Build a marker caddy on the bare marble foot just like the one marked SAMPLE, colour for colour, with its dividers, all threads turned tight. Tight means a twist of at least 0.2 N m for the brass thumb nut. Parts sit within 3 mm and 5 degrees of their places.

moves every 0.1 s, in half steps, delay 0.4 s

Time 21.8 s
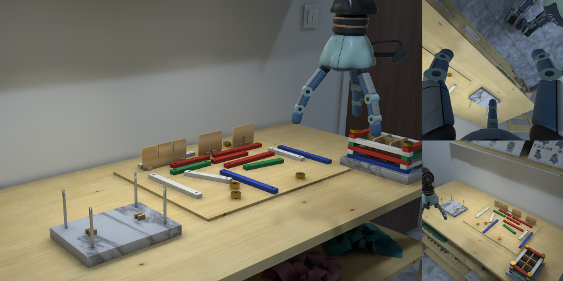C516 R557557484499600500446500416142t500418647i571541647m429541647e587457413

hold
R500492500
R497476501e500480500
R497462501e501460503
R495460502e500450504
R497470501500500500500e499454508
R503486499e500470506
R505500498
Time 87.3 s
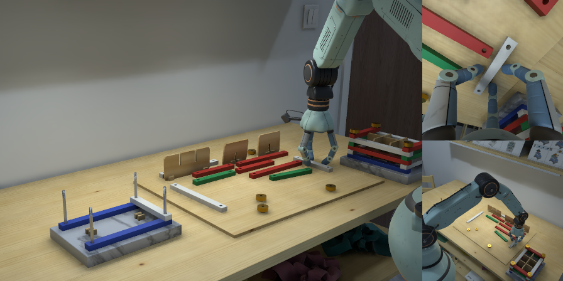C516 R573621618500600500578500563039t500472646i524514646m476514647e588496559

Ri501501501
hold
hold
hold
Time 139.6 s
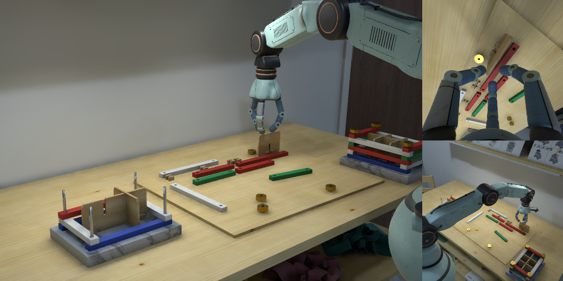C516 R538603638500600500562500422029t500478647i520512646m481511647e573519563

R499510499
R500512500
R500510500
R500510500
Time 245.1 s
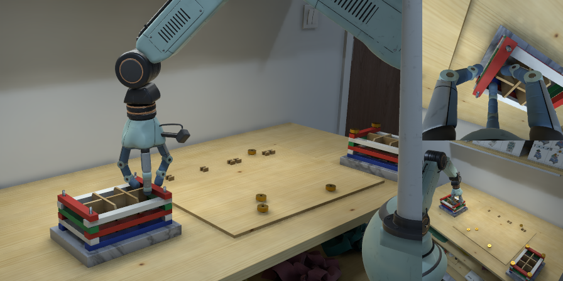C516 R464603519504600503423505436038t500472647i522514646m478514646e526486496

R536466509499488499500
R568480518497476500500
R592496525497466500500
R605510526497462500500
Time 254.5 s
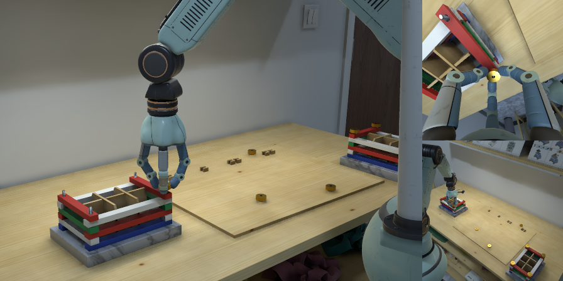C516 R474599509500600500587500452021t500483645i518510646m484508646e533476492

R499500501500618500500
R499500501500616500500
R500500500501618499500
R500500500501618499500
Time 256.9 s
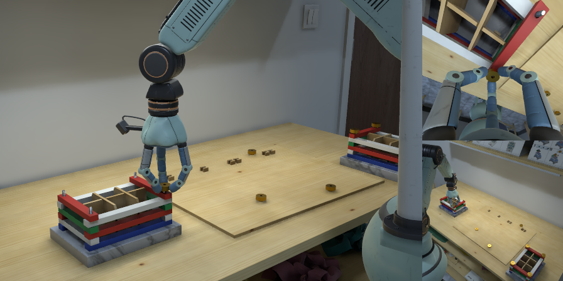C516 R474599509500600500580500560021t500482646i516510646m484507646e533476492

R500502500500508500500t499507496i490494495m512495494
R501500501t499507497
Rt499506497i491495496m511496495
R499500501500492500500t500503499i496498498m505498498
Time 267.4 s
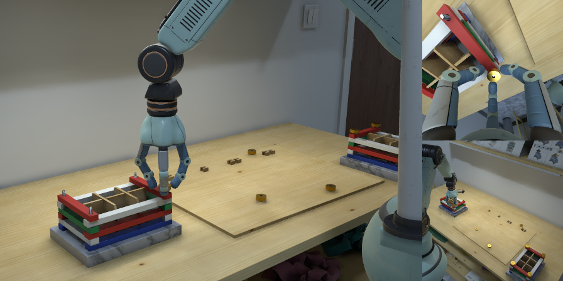C516 R474599509500600501590500457034t500475647i522512647m479513647e533476492

R501502499500528500500t500501499i497498498m503498498
R500502500499564501500t500504498i493496496m507496496
R500502500499600501500t500508496i488495494m511493494
R500500500500614500500t500509496i487495494m511493494
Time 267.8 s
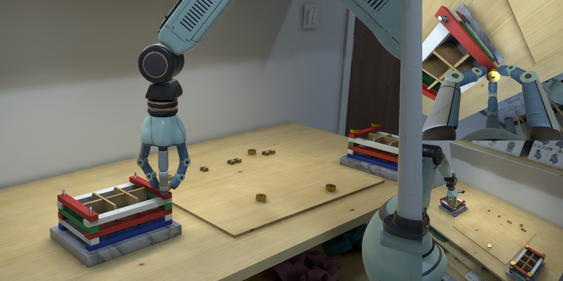C516 R474599509500600500589500454025t500480647i518510647m482510647e533476492

R500500500501618499500
R500500500501618499500
R500500500500618500500m510493495
R500500500500616500500
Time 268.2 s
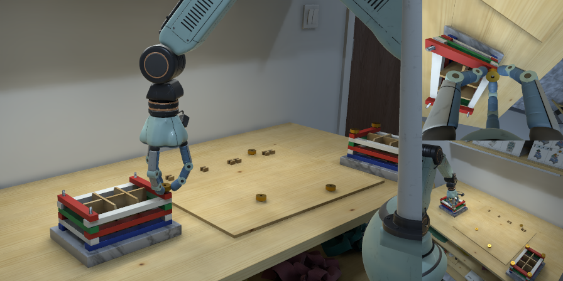C516 R474599509500600500550500413021t500481646i517508646m485510646e533476492

R500498500500616500500
R500500500500618500500
R500500500500620500500
R500500500500618500500i487497495m510492495
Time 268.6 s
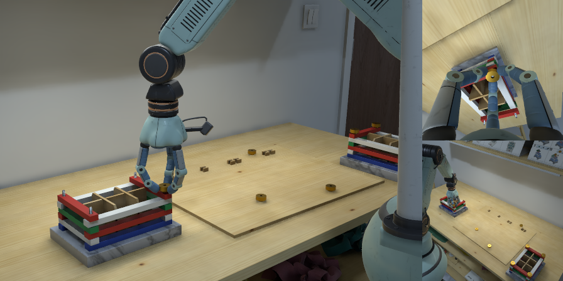C516 R474599509500600500464500407021t500481646i517508646m485510646e533476492

R499500499500616500500
R499500499500616500500
R500500500500616500500
R500500500500618500500
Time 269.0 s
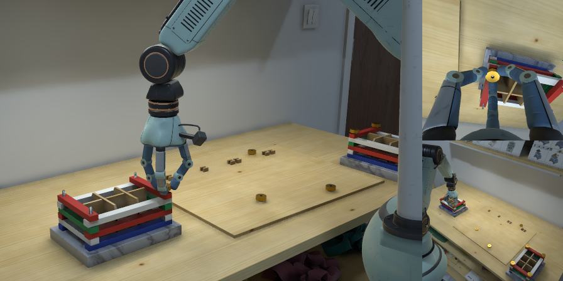C516 R474600509500600500402500481021t500481646i517508646m485509646e533476493

R500500500501618499500
R500500500501618499500
R500500500500618500500
R500500500500618500500
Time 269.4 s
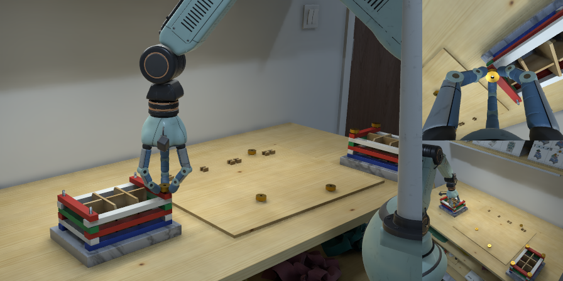C516 R474600509499600500416500555021t500481646i516509646m484509646e533476492

R500500500500618500500
R500500500500616500500
R500500500500616500500
R500500500500616500500
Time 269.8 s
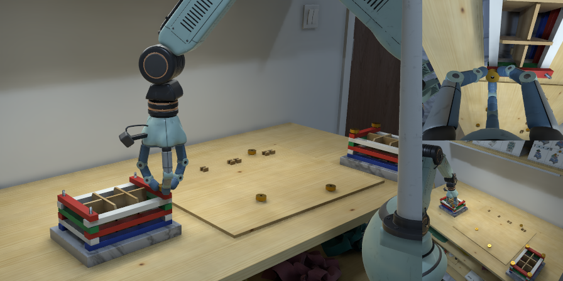C516 R474600509500600500502500600021t500481646i516509646m484509646e533476492

R500500500501618499500
R499500499501618499500
R499500499503610500500
R500500500501568501500
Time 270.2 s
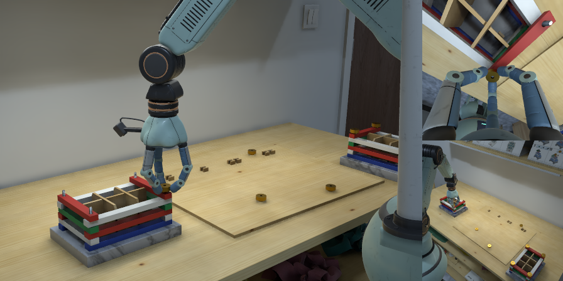C516 R474600509500600499571501570021t500482646i516509646m484509646e533476493

R500500500500524500500
Rt500506497i490496495m510494495
R500500500500500500500t500505498i492497497m508495496
R500500500500498500500t500504498i494498497m506496497
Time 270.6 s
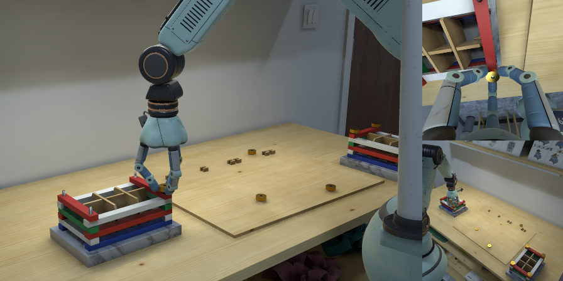C516 R474600509500600500600500496021t500482646i516509646m484509646e533476492

R499498499500488500500t500501499i498499499m502499499
R499498499500472500500t500499500i501501500m499500500
R500498500500436500500t500497500i502501500m497501500
R500498500500402500500t500496500i503502500m496502500
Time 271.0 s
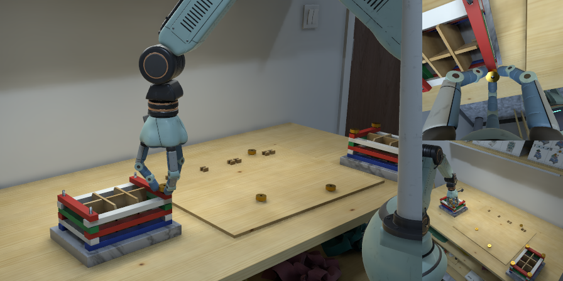C516 R474600509500600500600500492021t500481646i516509646m484509646e533476492

R500500500499386501500t500497500
R500500500499380501500t500498500i503502500
R500500500500380500500t500498501
R500500500500382500500m499501500
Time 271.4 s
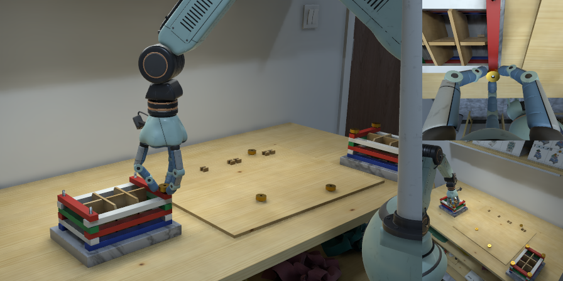C516 R474599509500600500596500527025t500480646i518510646m482510647e533476492

R500500500500382500500
R500500500500384500500t500499500
R500500500499382499500
R500500500499382499500
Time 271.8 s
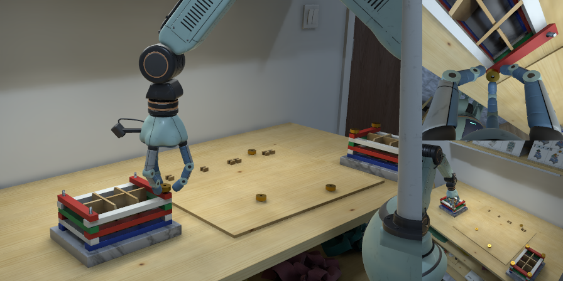C516 R474599509500600500539500592032t500476646i521512646m479512647e533476492

R500500500500384500500
R500500500500382500500
R500500500500380500500
R500500500499382499500
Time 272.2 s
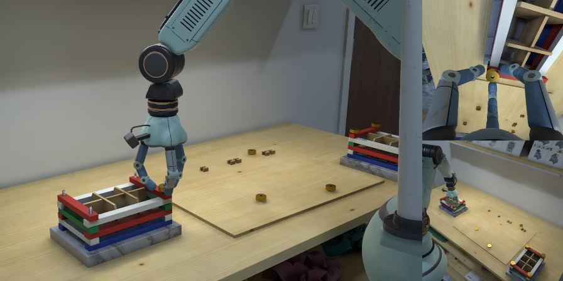C516 R474599509500600500443500582034t500475646i521512646m478512647e533476492

R500500500499384499500
R500500500500384500500
R500500500499380501500
R500500500500382500500
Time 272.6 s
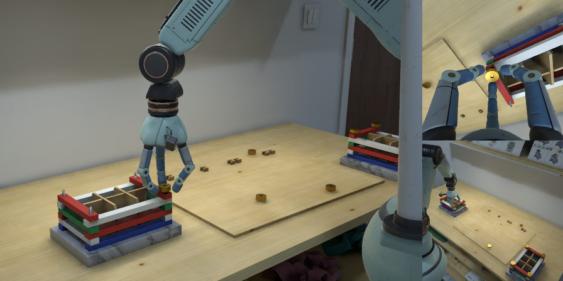C516 R474599509500600500400500506034t500475646i521512646m478512647e533476492

R500500500500384500500
R500500500500380500500
R500500500500382500500
R500500500500382500500
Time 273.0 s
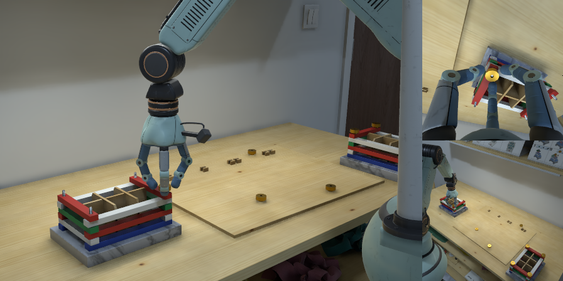C516 R474599509500600500432500427034t500475646i521512646m478512647e533476492

R500500500500384500500
R500500500500382500500
R500500500500382500500
R500500500500390500500
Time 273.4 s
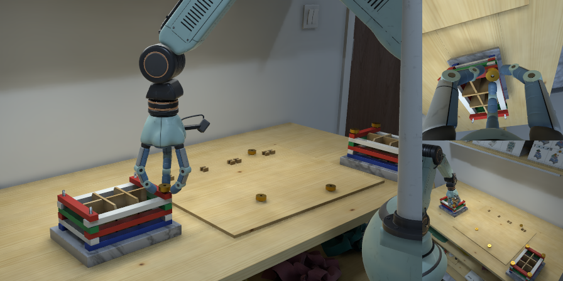C516 R474599509500600500515500401034t500475646i521512646m478512647e533476492

R500500500500432500500
R500500500500476500500
hold
hold
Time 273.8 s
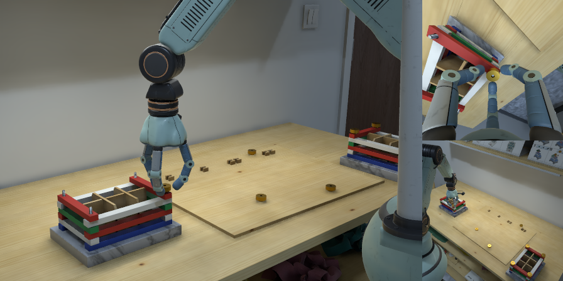C516 R474599509500600500585500448034t500475646i521512646m478512647e533476492

R500500500500502500500t500504500i496498500m505497500
R500500500500504500500
R500500500500506500500t500504500i496498500
R500500500500514500500t500505500i496497500m505497500
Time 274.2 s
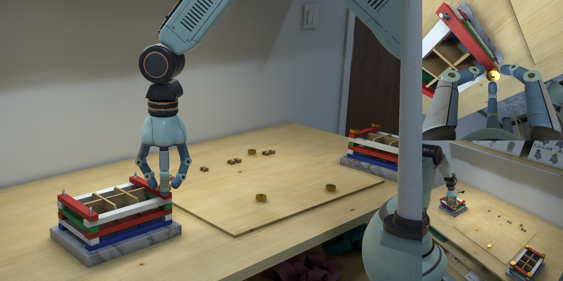C516 R474599509500600500591500458034t500475646i521512646m478512647e533476492

R500500500500528500500i496497500
R500500500499564499500t500502500i499500499m501499499
R500502500499600499500t500503498i494498497m505497497
R500502500500616500500t500507496i489496494m510494494
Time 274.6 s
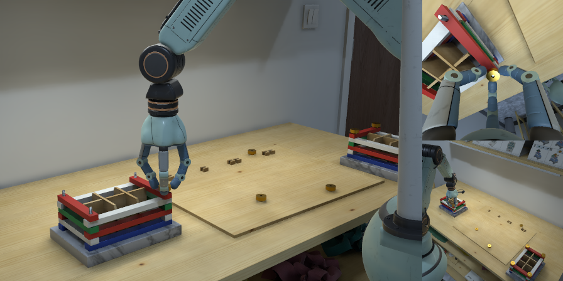C516 R474599509500600500589500454025t500479646i518511647m483510647e533476492

R500500500501616499500t500509495i487494493m512492493
R500500500501618499500t500508496i488494494
R500500500501616499500
R501498499500618500500m511493495
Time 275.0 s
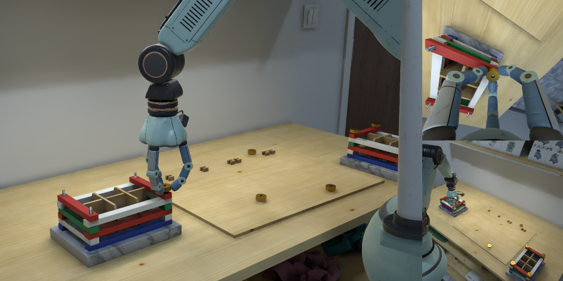C516 R474599509500600499550499414022t500481646i517509646m484510646e533476493

R501498499500620500500
R500498500501618499500i489495495
R500500500501616499500
R501500499500616500500
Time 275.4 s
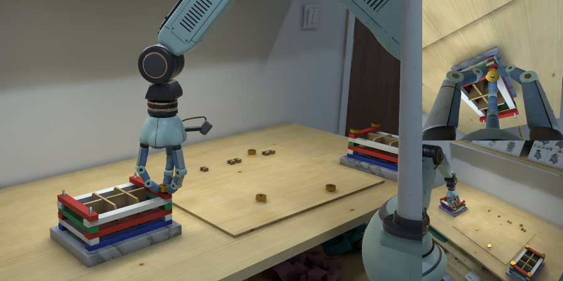C516 R474599509500600499454499411020t500481646i516508645m485509646e533476493

R501498499500618500500
R501498499501618499500
R500500497501618499500
R499500499500618500500
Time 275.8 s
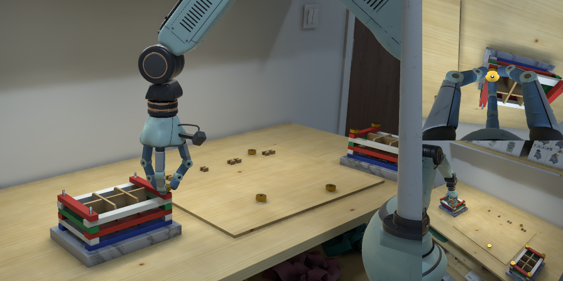C516 R474600509500600500405500469020t500481646i516509645m485508646e533476492

R500498500500618500500
R501500499500618500500
R500500497501618499500
R499498499501618499500
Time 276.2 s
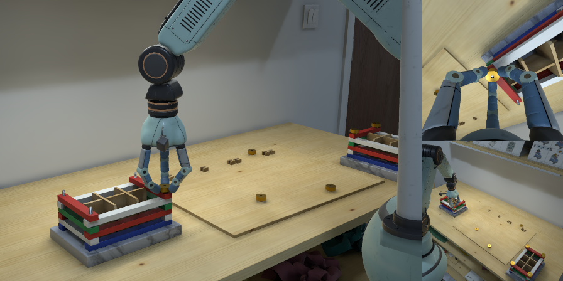C516 R474600509500600500423500564020t500481646i516509645m484508646e533476493

R499500499501618501500t500508497m512492494
R499500499501618501500
R499498499500618500500
R499500499500618500500
